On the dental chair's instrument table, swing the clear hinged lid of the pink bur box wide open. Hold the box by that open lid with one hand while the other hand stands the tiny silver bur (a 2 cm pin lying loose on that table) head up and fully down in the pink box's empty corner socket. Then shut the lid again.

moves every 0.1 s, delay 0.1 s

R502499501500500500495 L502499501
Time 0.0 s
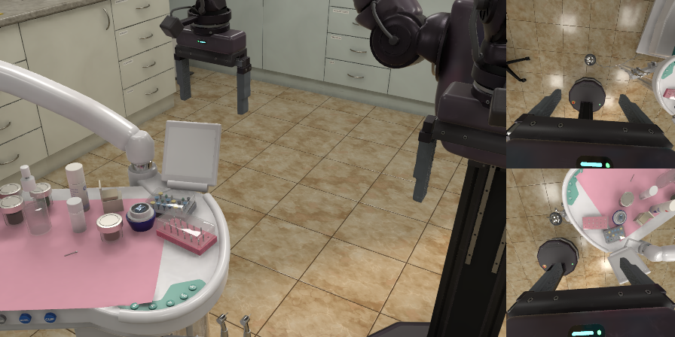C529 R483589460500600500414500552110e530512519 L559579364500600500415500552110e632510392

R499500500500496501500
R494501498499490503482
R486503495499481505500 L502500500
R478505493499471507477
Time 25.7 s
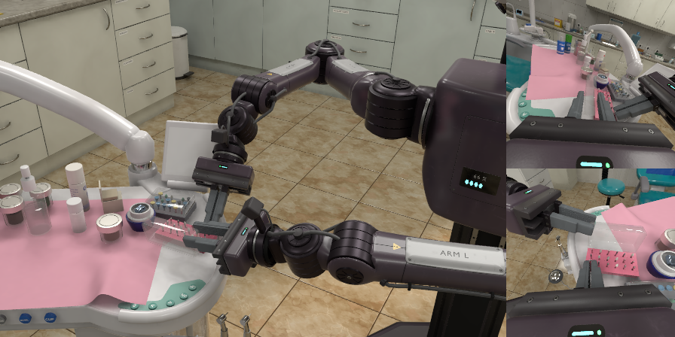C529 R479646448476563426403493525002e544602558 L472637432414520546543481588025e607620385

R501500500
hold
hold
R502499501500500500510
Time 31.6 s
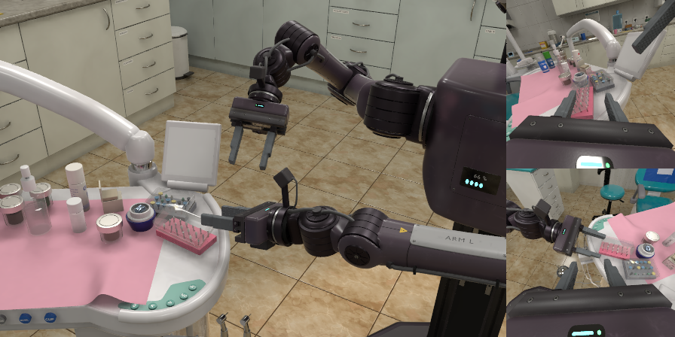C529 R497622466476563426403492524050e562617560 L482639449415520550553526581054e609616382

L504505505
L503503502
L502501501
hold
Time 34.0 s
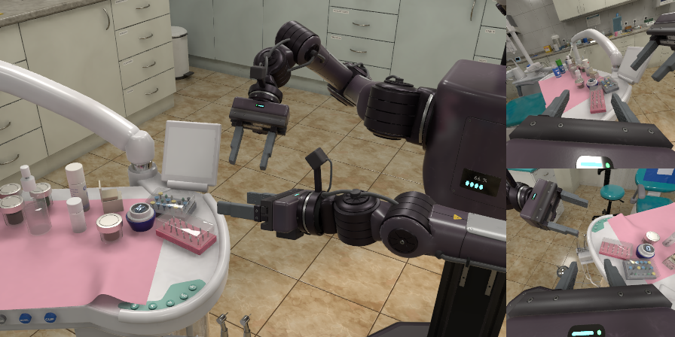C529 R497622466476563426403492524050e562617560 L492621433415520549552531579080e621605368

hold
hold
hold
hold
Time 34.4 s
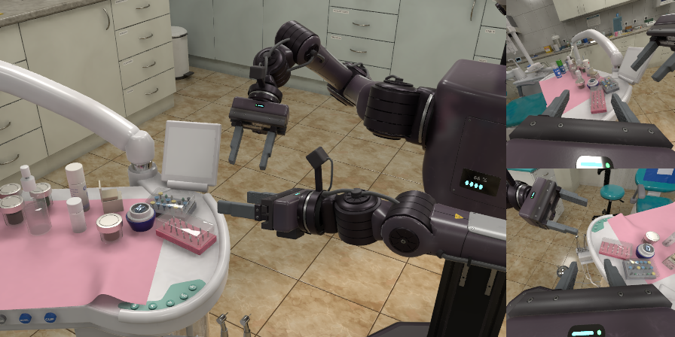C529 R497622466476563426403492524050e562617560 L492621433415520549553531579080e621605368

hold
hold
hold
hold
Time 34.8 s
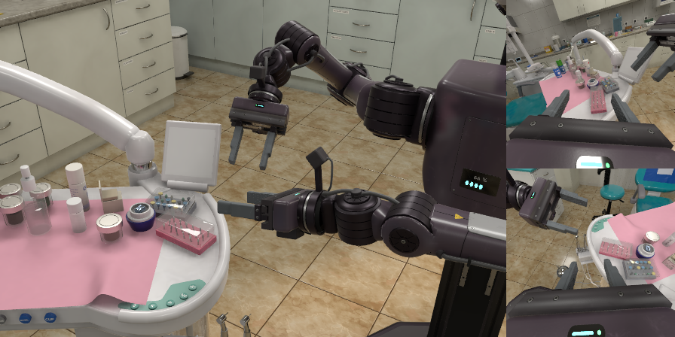C529 R497622466476563426403492524050e562617560 L492621433415520549553531579080e621605368

done
